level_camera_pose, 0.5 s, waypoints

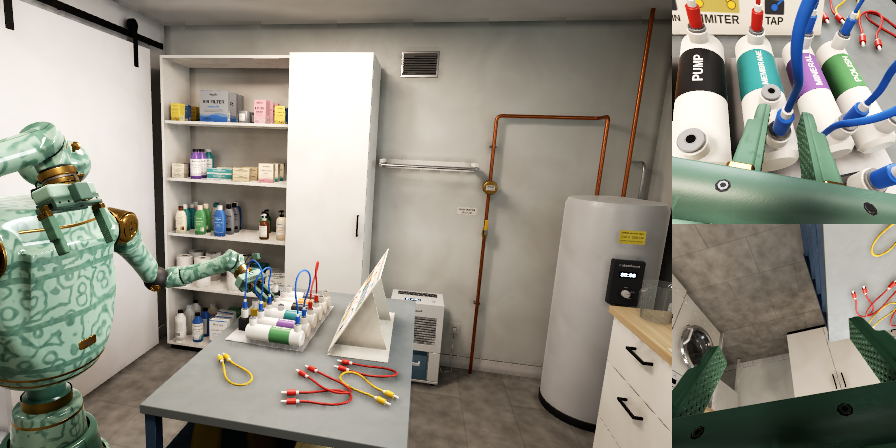R -493 207 844, 41 91 -10, 22 1 97, 110. L -224 540 1485, 74 48 -47, -54 1 -84, 25. Base. Camera 642, 1 17 98, 100 -4 0
R377552461541591490522501597110 L444635621574548453446501416025 B500500500

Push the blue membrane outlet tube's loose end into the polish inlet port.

L437636620569549447439500421025
